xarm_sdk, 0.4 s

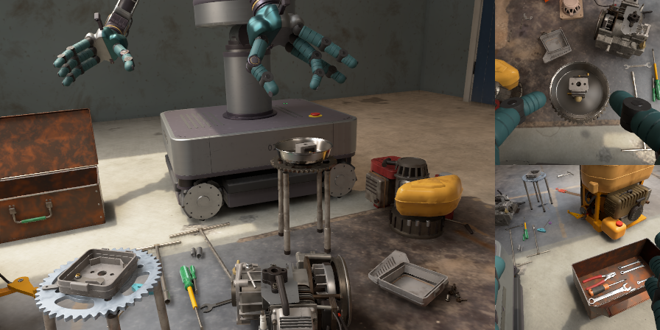R 522 -92 478, 24 87 -43, 96 -28 -4, 202, tips 0 -119 232, 37 116 235, 0 116 235, -37 116 235. L 3 444 438, -6 62 -78, 100 4 -4, 89, tips 0 60 232, 37 -164 207, 0 -57 234, -37 -164 207. Camera 400 1428 566, -24 -92 -31, -96 27 -5
right.set_servo_cartesian([522.4, -92.4, 477.7, -174.8, -64.3, 68.9])
right.set_gripper_position(850)
right.move_thumb(0.0, -119.0, 232.1)
right.move_index(36.8, 116.3, 234.7)
right.move_middle(0.0, 116.3, 234.7)
right.move_ring(-36.8, 116.3, 234.7)
left.set_servo_cartesian([3.5, 443.8, 438.4, -177.4, -38.4, 90.9])
left.set_gripper_position(376)
left.move_thumb(0.0, 60.1, 232.0)
left.move_index(36.8, -163.8, 206.7)
left.move_middle(0.0, -57.3, 234.2)
left.move_ring(-36.8, -164.1, 206.5)

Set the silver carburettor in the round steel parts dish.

finish()
